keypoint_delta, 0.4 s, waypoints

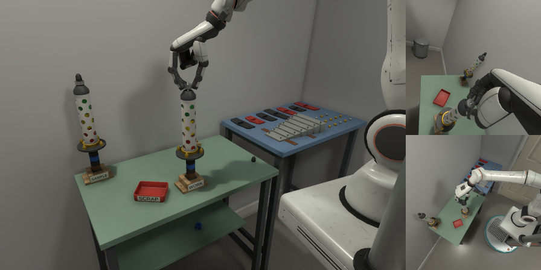R -45 211 852, 0 100 -1, -98 0 20, 18, tips 20 47 176, 34 87 178, 8 84 176, -14 58 82, -30 59 75. Base. Camera 1330, 0 42 91, 100 0 0

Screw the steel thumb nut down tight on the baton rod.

R499500496482500500518500511t504522493i497485495m500492497r499502498l500501498 B500500500
